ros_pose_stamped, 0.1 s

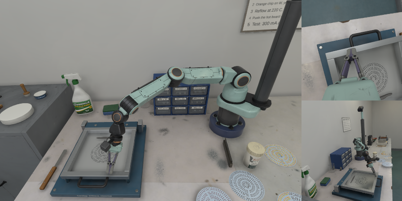R 595 -153 853, 50 15 -85, 68 -68 27, 0. Camera 711 242 1400, -54 -63 -56, -73 68 -6
pose: {position: {x: 0.5949, y: -0.1533, z: 0.8535}, orientation: {x: 0.877, y: 0.398, z: 0.269, w: 0.034}}
gripper: {position: 0.0000}

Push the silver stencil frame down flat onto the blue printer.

pose: {position: {x: 0.5934, y: -0.1541, z: 0.8526}, orientation: {x: 0.877, y: 0.398, z: 0.267, w: 0.036}}
